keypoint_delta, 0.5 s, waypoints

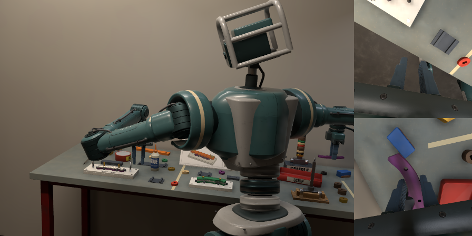R 765 485 1594, 0 100 1, -16 1 -99, 26. L -135 485 1386, 1 100 0, 99 -1 13, 22. Base. Camera 1388, 1 21 98, 100 -5 0

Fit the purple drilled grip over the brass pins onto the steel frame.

R328483419499501488502500508 L500500500 B500500500
